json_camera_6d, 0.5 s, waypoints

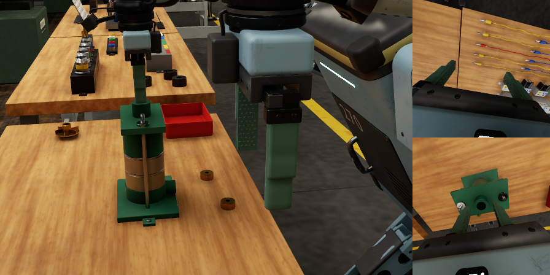R -127 -87 995, 2 93 36, -15 -36 92, 51. L 48 22 459, 1 93 37, 13 36 -92, 110. Base. Camera 516, -1 -93 -37
{"right": {"position": [-0.127, -0.087, 0.995], "rotation": [-0.988, 0.074, -0.134, -0.151, -0.355, 0.923], "gripper": 0.051}, "left": {"position": [0.048, 0.022, 0.459], "rotation": [0.991, -0.057, 0.120, 0.133, 0.362, -0.923], "gripper": 0.110}, "base": [0.000, 0.000, 0.000]}

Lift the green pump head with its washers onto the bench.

{"right": {"position": [-0.126, -0.059, 1.007], "rotation": [-0.988, 0.074, -0.134, -0.152, -0.355, 0.923], "gripper": 0.051}, "left": {"position": [0.048, 0.022, 0.459], "rotation": [0.991, -0.057, 0.120, 0.133, 0.362, -0.923], "gripper": 0.110}, "base": [0.000, 0.000, 0.000]}
